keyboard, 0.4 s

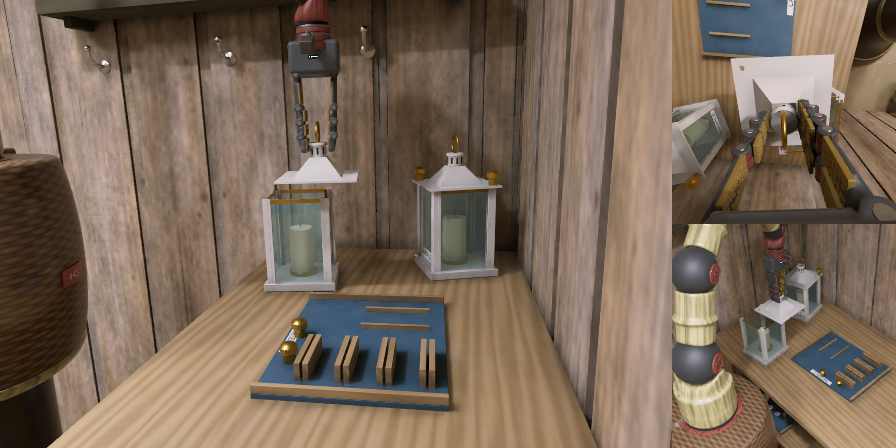R -36 66 1000, -1 100 0, -100 -1 6, 36. Base. Camera 365, -1 22 97, 100 4 0

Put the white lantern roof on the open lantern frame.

> a29 f6 w41 x10
